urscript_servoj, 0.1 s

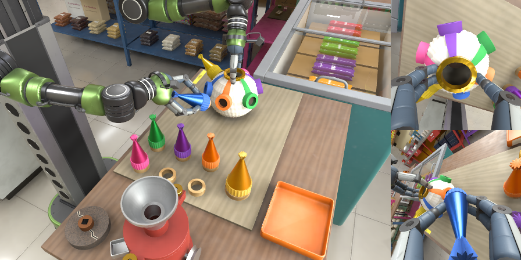R joints -14 -2 91 87 -61 52, 545 53 176, 58 60 -55, 27 -78 -56, 35, tips 0 -25 145, 12 27 147, -12 27 146. L joints 11 20 85 40 -97 102, 596 253 166, 2 2 -100, 27 -96 -1, 67, tips 0 43 145, 12 -41 146, -12 -41 145. Torso joints 801. Base. Camera 858 -540 688, -34 64 -69, 90 44 -3
servoj([-0.2393, -0.0387, 1.5844, 1.5100, -1.0579, 0.9101]) # right
rq_move(185) # right
set_thumb([0.000, -0.025, 0.145]) # right
set_index([0.012, 0.027, 0.147]) # right
set_middle([-0.012, 0.027, 0.146]) # right
servoj([0.1969, 0.3428, 1.4768, 0.6929, -1.7016, 1.7716]) # left
rq_move(120) # left
set_thumb([0.000, 0.043, 0.145]) # left
set_index([0.012, -0.041, 0.146]) # left
set_middle([-0.012, -0.041, 0.145]) # left
set_torso([0.801])
set_base([0.000, 0.000, 0.0000])

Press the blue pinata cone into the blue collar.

servoj([-0.4355, -0.1146, 1.4755, 1.8446, -0.8384, 0.4011]) # right
rq_move(215) # right
set_thumb([0.000, -0.006, 0.139]) # right
set_index([0.012, 0.010, 0.142]) # right
set_middle([-0.012, 0.011, 0.142]) # right
servoj([0.2038, 0.3389, 1.4369, 0.7023, -1.6846, 1.7531]) # left
rq_move(148) # left
set_thumb([0.000, 0.037, 0.145]) # left
set_index([0.012, -0.037, 0.147]) # left
set_middle([-0.012, -0.038, 0.147]) # left
set_torso([0.800])
set_base([0.000, 0.000, 0.0004])
